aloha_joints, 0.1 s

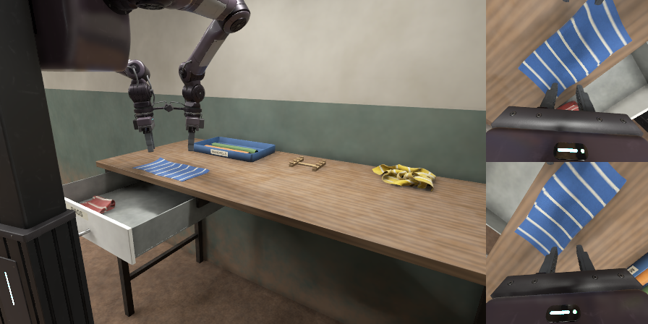R joints 90 15 -126 81 -52 10 37, 489 -69 942, -6 8 -100, 86 51 -1, 37. L joints 76 28 -105 98 -64 -17 97, 423 66 943, 5 -8 -100, -87 -50 0, 36. Torso joints 897. Base. Camera -479 -616 1202, 91 31 -28, 32 -95 0
[1.323, 0.494, -1.841, 1.715, -1.112, -0.289, 1.698, 0.33, 1.577, 0.265, -2.193, 1.409, -0.902, 0.179, 0.648, 0.34, 0.897, 0.000, 0.000, 0.000]

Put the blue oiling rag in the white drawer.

[1.290, 0.478, -1.817, 1.722, -1.124, -0.336, 1.848, 0.33, 1.577, 0.219, -2.213, 1.372, -0.890, 0.218, 0.536, 0.34, 0.897, 0.000, 0.000, 0.000]
